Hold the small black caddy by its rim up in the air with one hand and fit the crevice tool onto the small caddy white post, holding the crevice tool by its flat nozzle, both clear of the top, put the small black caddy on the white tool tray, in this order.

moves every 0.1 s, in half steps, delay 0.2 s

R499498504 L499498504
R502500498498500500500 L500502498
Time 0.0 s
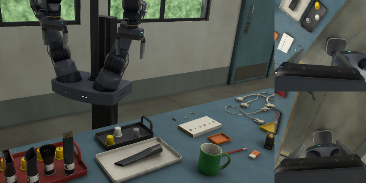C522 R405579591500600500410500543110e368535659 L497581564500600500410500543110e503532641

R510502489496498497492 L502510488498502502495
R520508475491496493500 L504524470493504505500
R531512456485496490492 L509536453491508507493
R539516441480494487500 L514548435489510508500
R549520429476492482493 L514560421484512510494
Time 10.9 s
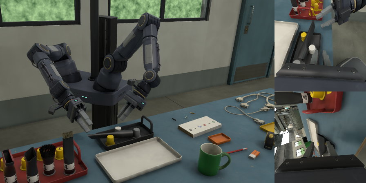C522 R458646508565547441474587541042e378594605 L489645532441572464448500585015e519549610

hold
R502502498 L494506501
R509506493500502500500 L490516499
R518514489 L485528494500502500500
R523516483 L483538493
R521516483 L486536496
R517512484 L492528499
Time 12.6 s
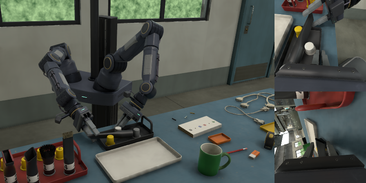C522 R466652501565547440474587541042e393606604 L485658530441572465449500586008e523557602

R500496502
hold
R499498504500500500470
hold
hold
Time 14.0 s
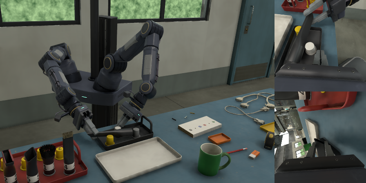C522 R466650501564548440474587542029e392604604 L485658530441572465449500586002e523557602

R490422500 L499472504
R495420503497498504500 L500460502
R503420509493498509500 L500456502498498500500
R510430514487496518500 L499462504498496500500
R513440518484496524500 L497474506498496500500
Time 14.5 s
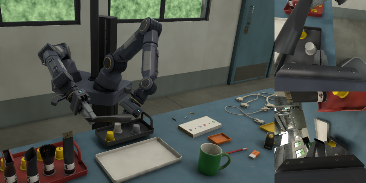C522 R464632500564548440473587541029e392594606 L485653530441572465449499586002e521554605

R515448520484496528500 L497482504500494500500
R517450521481494532500 L499486504500494500500
R519452521481494532500 L499486506498494500500
R519452523481494532500 L497486506498494500500
R519452523481494532500 L497488506500496498500
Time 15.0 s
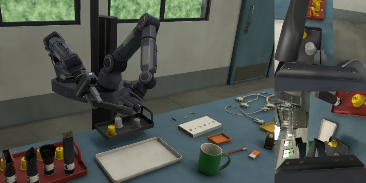C522 R468616504555553435451583526029e398579611 L485647530442572462444500583002e519549609

R517450521481494532500e531472523 L499488506500494498500
R519450521481494532500e529478523 L499488506498494500500
R517450523481494532500e533478523 L497486506498494500500
R519448523481494532500 L499486506500494500500
R519448523481494532500 L499486506500494498500
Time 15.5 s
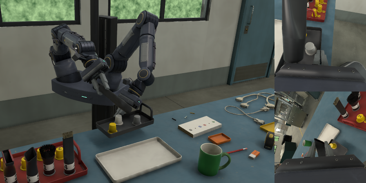C522 R474602510541555428425566507029e406569618 L484644531445572458439500580002e517546612

R519450521481494532500 L499488506498494498500
R517448521481494532500 L497488506498494500500
R517448521479494531500 L497488506500494500500
R519450521479494531500 L499486506500494500500
R519448521481494532500 L499486506498494500500
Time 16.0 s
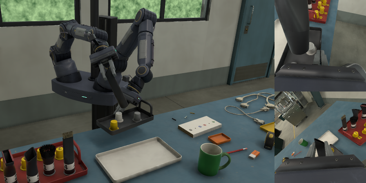C522 R479588515529552420408540492029e415564626 L484641532448573455435500576002e515544615

R519450523481494532500 L499488506498494500500
R517456523481494530500 L497488506500494498500
R517464521484494526500 L497488504500496498500
R515490518489496519500 L499490504498498500500
R516518517492498511500 L499494504498498500500
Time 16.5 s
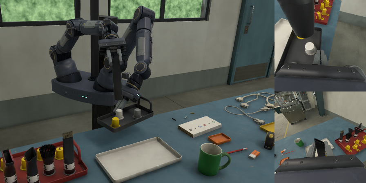C522 R484576520520544412402509482029e423562632 L484638533451573452430500572002e512541618

R512536516495500505500
R508544513
R506534511 L500496502
R503520509
R499508506
